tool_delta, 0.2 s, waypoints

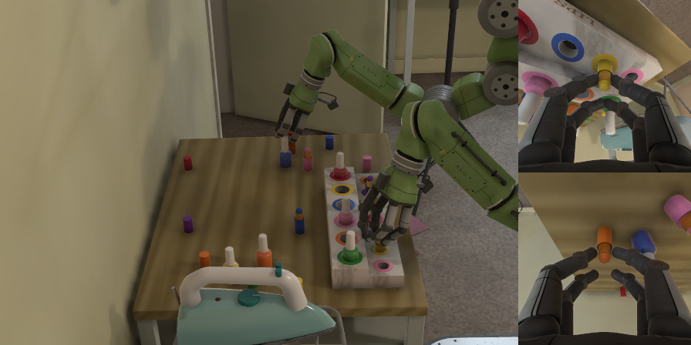R 21 884 1660, -43 90 2, -3 1 -100, 18, tips 18 -17 146, 18 18 146, -18 17 147, -18 -17 147. L 185 875 1184, -38 90 -19, 44 0 -90, 12, tips 18 14 146, 18 -14 146, -18 -6 143, -18 7 144. Base. Camera 946, -3 52 86, 100 5 0

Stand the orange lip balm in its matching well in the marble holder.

R500500500500500500489t500504499i500494498m500493498r500507498 L501500501500500500502t500501500i500500500m500498500r500502500 B500500500
